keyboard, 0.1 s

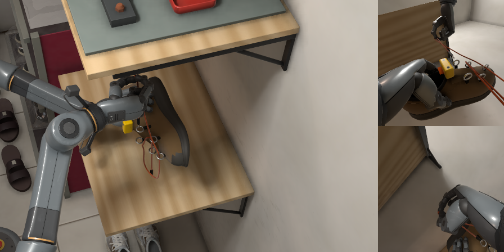R -56 1107 942, 23 10 97, 97 2 -24, 0, tips 17 39 107, 24 49 108, 6 45 64, -14 43 56. L -39 1328 1004, 100 4 -7, -4 100 -1, 58, tips 17 -9 124, 27 -81 125, 6 -86 125, -16 -88 121. Camera 1558, 4 81 59, 100 -5 0

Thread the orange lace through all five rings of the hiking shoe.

L> x15
